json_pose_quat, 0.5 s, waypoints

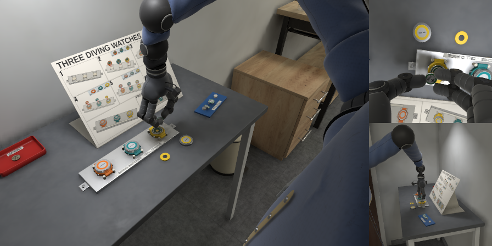R 628 -161 949, 0 -1 -100, -5 100 -1, 13, tips 0 -19 159, 15 16 160, -15 16 160. Base. Camera 109 281 1511, 51 -56 -65, -74 -68 0
{"arm": {"position": [0.628, -0.161, 0.949], "rotation": [0.000, -0.024, 1.000, -0.003], "gripper": 0.013, "thumb": [0.000, -0.019, 0.159], "index": [0.015, 0.016, 0.160], "middle": [-0.015, 0.016, 0.160]}, "base": [0.000, 0.000, 0.000]}

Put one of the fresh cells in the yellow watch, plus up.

{"arm": {"position": [0.628, -0.144, 0.924], "rotation": [0.000, 0.001, 1.000, -0.001], "gripper": 0.000, "thumb": [0.000, -0.014, 0.156], "index": [0.015, 0.012, 0.159], "middle": [-0.015, 0.012, 0.158]}}
